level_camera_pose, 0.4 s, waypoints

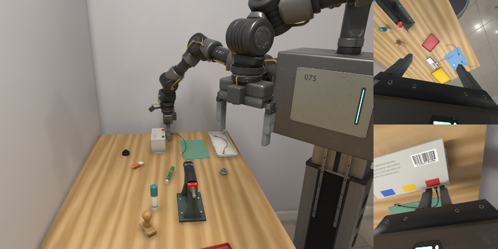R -99 582 1393, 0 100 2, -8 -2 100, 19. L 127 248 599, 0 100 0, 71 0 -71, 110. Base. Camera 635, 0 36 93, 100 0 0
R475646598500600502492498600019 L532562400500600500571500429110 B500500500

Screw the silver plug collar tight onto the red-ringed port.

R475646598496583555493445583013
